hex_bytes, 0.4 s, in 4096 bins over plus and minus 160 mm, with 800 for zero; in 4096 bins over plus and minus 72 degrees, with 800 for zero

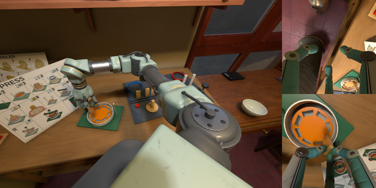R -298 478 369, -10 99 -1, -99 -10 2, 5, tips 0 -13 145, 4 8 142, -6 7 142. L -530 367 -11, 0 100 0, -86 0 51, 60, tips 0 38 147, 33 -19 147, -33 -19 146. Base. Head -49 46. Camera 586, 0 72 69, 100 0 0

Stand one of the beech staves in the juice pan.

8037F2856800800800CBE800800800800800800800800800800800800800800800935800800800800800800800800800800800800800800
